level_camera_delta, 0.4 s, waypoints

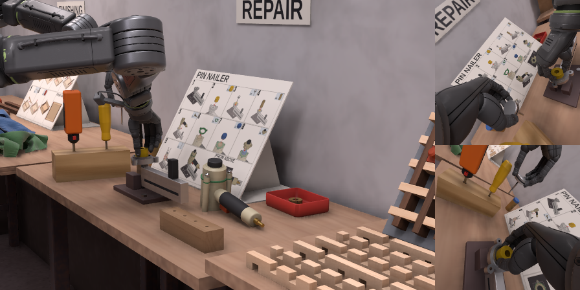R -182 318 1619, 0 100 1, 16 -1 99, 21, tips 13 23 104, 18 55 105, 3 57 105, -10 50 102, -23 53 91. L -240 224 1755, 0 100 0, -100 0 -8, 23, tips 12 -21 104, 18 -57 106, 3 -56 105, -11 -49 102, -23 -52 91. Base. Camera 422, 0 19 98, 100 0 0

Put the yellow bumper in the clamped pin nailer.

R500495500500500500485t501516496i499492498m501495499r500500500l500500500 L500500500500500500485t502484495i499512496m501505498r500500500l500500500 B500500500
